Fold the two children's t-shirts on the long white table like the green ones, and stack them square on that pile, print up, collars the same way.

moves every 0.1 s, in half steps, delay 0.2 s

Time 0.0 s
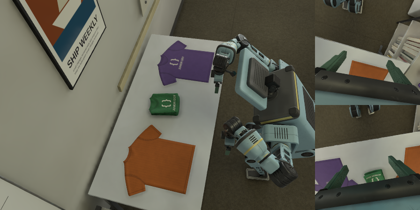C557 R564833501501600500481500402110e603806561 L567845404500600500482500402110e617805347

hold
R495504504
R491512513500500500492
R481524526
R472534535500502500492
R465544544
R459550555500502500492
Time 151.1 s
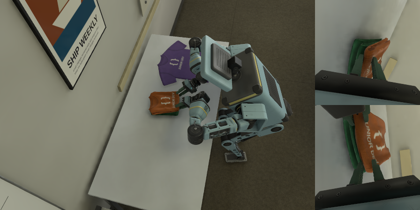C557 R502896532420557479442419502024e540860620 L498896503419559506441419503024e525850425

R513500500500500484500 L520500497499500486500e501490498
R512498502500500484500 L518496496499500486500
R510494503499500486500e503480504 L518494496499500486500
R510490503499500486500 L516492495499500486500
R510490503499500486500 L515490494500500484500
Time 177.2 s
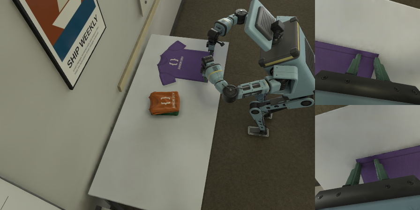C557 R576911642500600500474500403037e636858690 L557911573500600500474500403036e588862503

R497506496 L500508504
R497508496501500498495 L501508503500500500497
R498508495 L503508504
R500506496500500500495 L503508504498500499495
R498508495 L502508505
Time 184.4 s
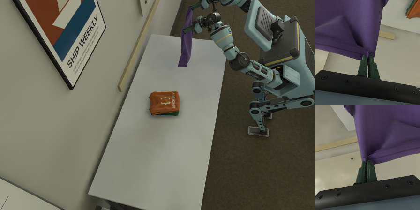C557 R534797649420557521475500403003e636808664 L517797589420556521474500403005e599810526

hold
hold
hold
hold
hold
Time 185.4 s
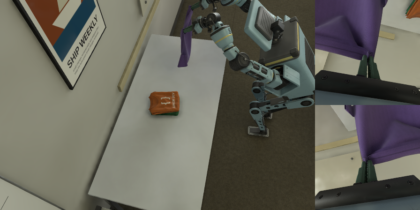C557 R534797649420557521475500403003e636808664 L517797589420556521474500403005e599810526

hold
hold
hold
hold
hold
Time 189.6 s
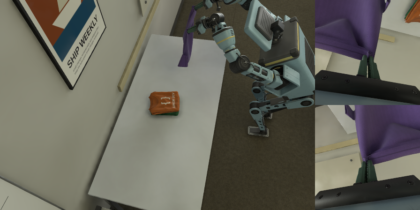C557 R542797647420558515479497402003e639808671 L525796587423558526471503404005e598810519

R539498487496494495500 L540498490503506495500e494510478
R539500487495494497500e508508523 L541498488501506494500
R538500489495494497500e502516522 L538500489501506494500
R539500491495496497500e503514520 L538500489503506495500
R540498490495494497500 L539500487504506493500
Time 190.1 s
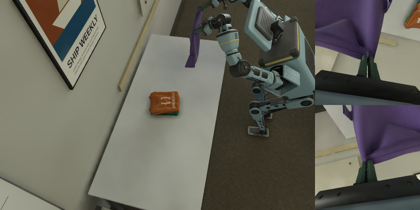C557 R552796644421561508484493402003e642810678 L536796584428562531466507406005e598812512

R538500489495494497500 L541500488504506493500
R538500489493494496500 L540500490503506495500
R541502488493492496500 L540502490504506493500
R540502490493492496500 L539500487504506493500
R538502489493492496500 L541500488506506494500
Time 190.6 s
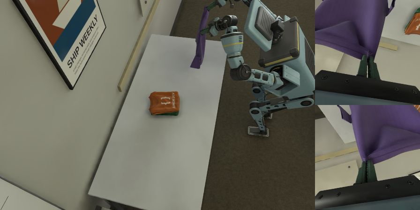C557 R563796641423563500489487401003e645811683 L546796581433564538461513409005e598813506

R539502487493494496500 L541502488506506494500
R539502487493494496500 L540504490504508493500
R540502490493492496500 L538504489504508493500
R540504490492492498500 L538504489504508493500e504502475
R540504490492492498500 L538502489504506493500
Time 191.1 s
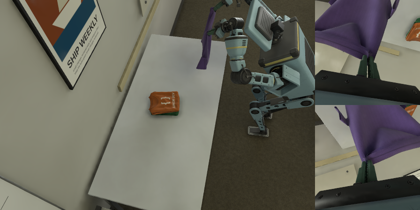C557 R574797638425566491495481402003e648813688 L557796578439566545456519412005e598815500

R536502488493494496500 L538502489506506494500
R533502490493494496500 L533504490506506494500
R527502492495494497500 L525504491503504495500
R521502495496496498500 L522502494502504496500
R515502497496496498500 L518500496
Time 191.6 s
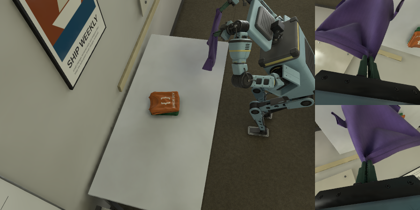C557 R583797636427566484499475403003e650814692 L566797576445567551453525415005e599816495

R511500497 L511500497501502498500
R505500498 L505500498501502498500
hold
hold
hold
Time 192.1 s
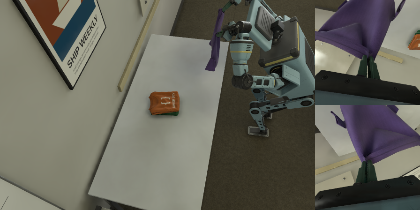C557 R586798635428567481501474403003e651815693 L569797575447567552452527417005e599817494

R500504500 L500504500
R500508500 L500508500
R500512500 L500514500
R500516500498500499500 L500516500498500499500
R500518500 L500520500
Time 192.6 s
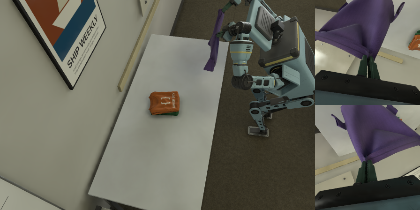C557 R586799635428567481501474403003e651815694 L569798575447567552452527417005e599817493

R500520500 L499522502498500499500
R500520500501502498500 L497522501498498499500
R497522501 L496522500498498499500
R492520502502502496500 L490522501496498500500
R483520507504504497500 L482520504496498500500
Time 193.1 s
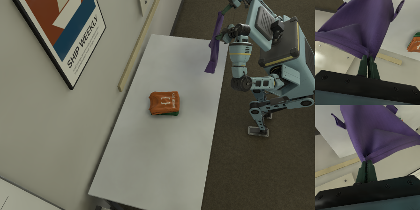C557 R586805635429568482500474404003e651818696 L569805575448568551453526416005e597821492

R473518508504504497500 L473518508496496500500
R464516508503504499500 L465516510
R458514511503504499500 L459514512497496501500
R457516513504504497500 L457514513496496500500
R458516511504504497500 L458514514496496500500e497498514
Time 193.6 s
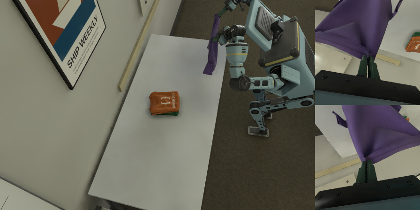C557 R578810637430570486496477403003e648820694 L561810577446570547455523414005e596823495

R460516510503504499500 L461516513496496500500
R463516510504502497500 L465516510496496500500
R467518511503502495500 L467518511496498498500
R467520510 L466518509497498496500
R467520510502502496500 L466518509497496496500
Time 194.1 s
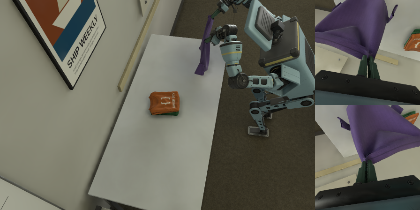C557 R568814640432572490493480402003e645821691 L552814580446573542458520411005e595823498

R467518510503504495500 L469518511495496497500
R468518508501504494500 L469520511495498497500
R468520508501502494500 L467520510496498498500
R467520510502502496500 L467520510497498496500
R467520510502504496500 L468520508496498495500
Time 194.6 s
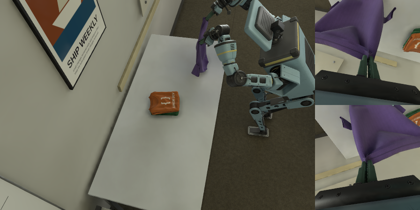C557 R560819642435576493489481402003e641822688 L542819582447576538461518410005e593824504

R470520509503502495500 L470520509495496497500
R470522509501502494500 L468520508495496497500
R470522509501502494500 L470522509496498495500
R470522509501502494500 L470522509497498496500
R470522509500502496500 L470522509497498496500
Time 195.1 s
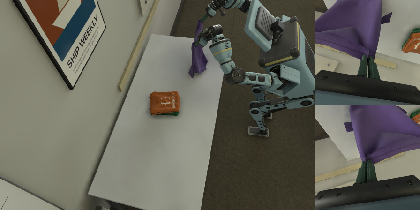C557 R550826645440580496486484402003e637824682 L533826584450580533464515408005e591825511

R471522507500502496500 L470522509496498495500
R470524509501502494500 L470522509496500495500
R471524507501502494500 L470524509497500496500
R471524507500500496500 L470524509498498495500
R473524508500500496500 L473524508497498494500
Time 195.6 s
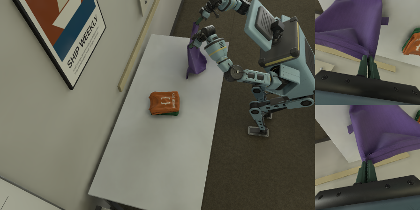C557 R542832647444583497483485403003e632825676 L525832587453583530465514407005e590827518

R475524509501502494500 L475522509
R476522507 L476522507496498498500
R479520505500502496500 L477520506497498496500
R483518507 L481516506497500496500
R484514505500500496500 L484514505
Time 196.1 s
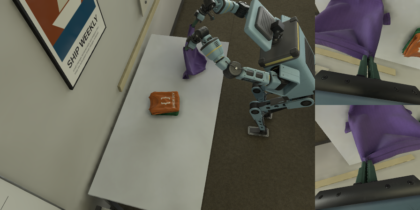C557 R535838649448586498482486403003e629826669 L518838588457586527467513406005e591827526

R486512504 L486512504498498499500
R490510501501500498500 L490512501499498497500
R492510502501502498500 L492508502
R494506503 L494506503498500499500
R497502501
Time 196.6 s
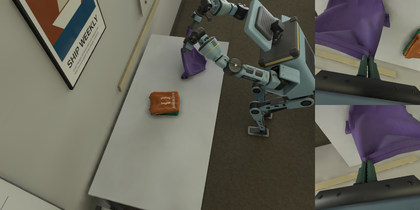C557 R532841649451587498481487403003e627826665 L515841589458587526468513406005e591827531

L500500500
R500500500
hold
hold
hold
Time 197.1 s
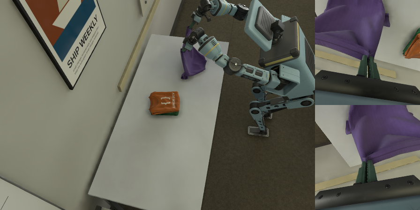C557 R531842650451587498481487403003e627826664 L514842589459587525468512406005e592827532

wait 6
B501500500
R503500499 L503500499
R504500500 L503500499 B502500500
R507500499 L505500498 B503500500
R508500498 L508500498 B505500500
R508502498 L511502497e497498480 B506500500
R511500497 L511502497 B506500500
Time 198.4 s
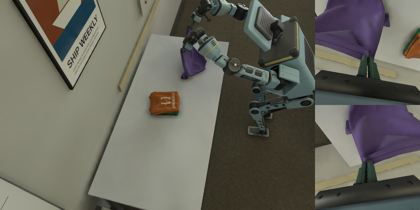C557 R531842650451587498481487403003e626827665 L514842589459587525468512406005e590828532

R514500496 L514500496 B507500500
R516498495 L516498495 B508500500
R516500495 L516500495 B508501500
R518500496 L518502496 B509501500
R521500495 L522500494 B510500500
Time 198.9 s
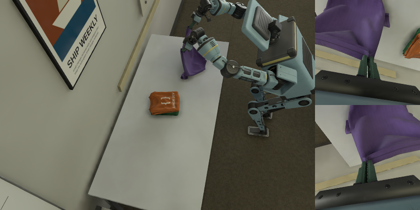C557 R531842650451587498481487403003e624828672 L514842590458587525468512406005e585828526

R521500495 L523500494 B511500500
R522502496499500497500 L523502494 B512500500
R524500493 L524500493 B513500500
R524500493 L524500493 B514501500
R526500494 L526500494 B514501500
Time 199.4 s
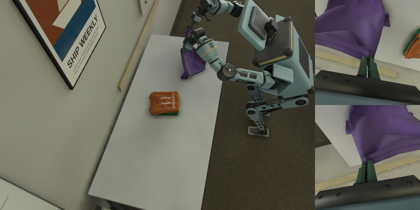C557 R531842650451587498480487403003e621829678 L515842590458587525468512406005e580830522

R529500493 L527502492 B514500500
R530500491 L530500491 B515500500
R531500494 L532500492 B516500500
R529502493 L530500491 B516501500
R530502491 L530502491 B516501500
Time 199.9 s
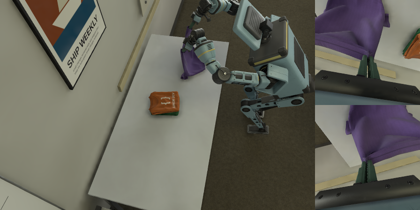C557 R531842650451587498481487403003e615830687 L514842590458587525468512406005e570831517

R533500490 L532500492e502498479 B516500500
R533498493 L532500492e503498477 B517500500
R532500495 L533500493e502500479 B517500500
R532502492 L533502490 B517501500
R533500489 L533500490 B517501500
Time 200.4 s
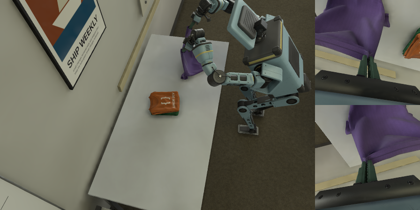C557 R531842650451587498481487403003e611830692 L514842590458587525468512406005e564831514

R533500490 L533502490 B517501500
R532500492 L533500490 B517500500
R533500493 L534500491 B517500500
R533500493 L534500491 B517500500
R533500490 L533502490 B517501500
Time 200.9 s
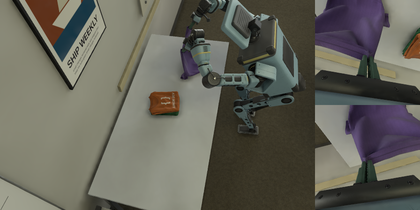C557 R531842650451587498481487403003e603831700 L514842589458587526468512406005e553832511

R533500490 L530500491 B517501500
R532498492 L530500491 B516500500
R531500494 L532500492 B516500500
R531500494 L532500492e505494487 B516500500
R527500492 L529500493 B515501500
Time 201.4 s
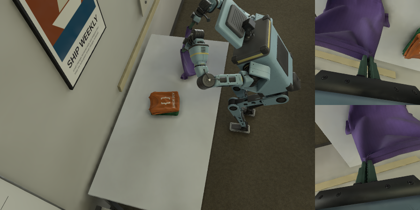C557 R531842650451587498480487403003e598830704 L514842589458587526468512406005e547833510

R527500492 L527500492 B514501500
R527500492 L527498492 B514500500
R526500494 L526500494 B514500500
R523500494 L523502494498500499500 B513500500
R523500494 L522502494 B512500500
